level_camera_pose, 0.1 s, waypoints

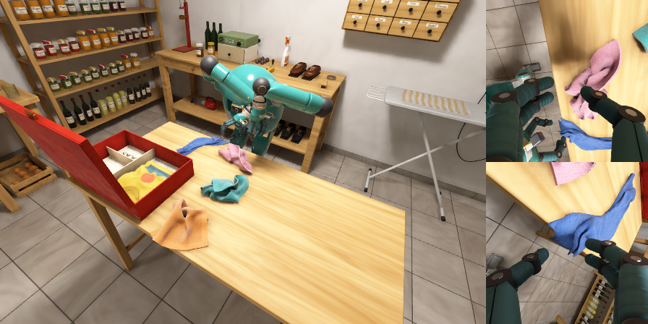R -50 682 1070, -63 76 -17, -73 -66 -18, 48, tips 0 -33 145, 12 32 147, -12 32 146. L 90 575 909, 0 100 1, -65 1 -76, 35, tips 0 27 145, 12 -25 147, -12 -26 147. Base. Camera 714, 3 63 78, 100 -5 0
R487670517437576483427434482048t500500500i500500500m500500500 L523644477500600501435501424035t500500500i500500500m500500500 B500500500

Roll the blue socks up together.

R486672518435574481429433481048t500499500 L523644477500600501436501423035 B501500500
